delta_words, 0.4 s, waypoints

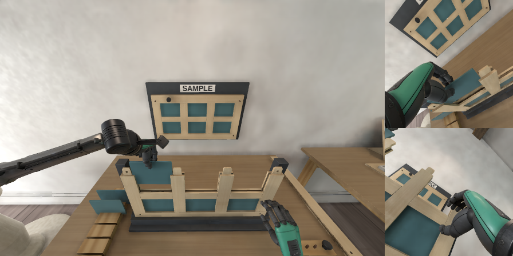R 277 519 282, -12 26 96, -7 -97 25, 51, tips 15 13 125, 21 80 125, 4 80 125, -13 80 122, -27 82 109. L -156 349 360, 0 100 3, -5 3 -100, 2, tips 15 -37 124, 24 -55 125, 6 -53 125, -10 -43 56, -22 -42 51. Base. Head 0 28. Camera 1492, 0 48 88, 100 0 0

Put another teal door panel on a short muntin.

R open 1t500500499i500500500m500500500r500500500l500500500 L down 44 near 1 ccw 1 close 2t499492497i499503499m499505498r500501500l500500500 B500500500
